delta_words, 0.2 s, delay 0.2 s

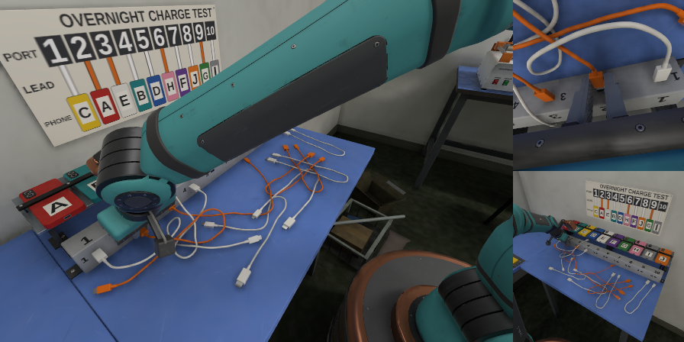R -239 359 300, -40 87 30, -58 2 -81, 15. Camera 403, -1 59 80, 100 2 0

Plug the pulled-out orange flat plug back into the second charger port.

R left 8 up 1 away 6 tipaway 1 tipright 1 close 15
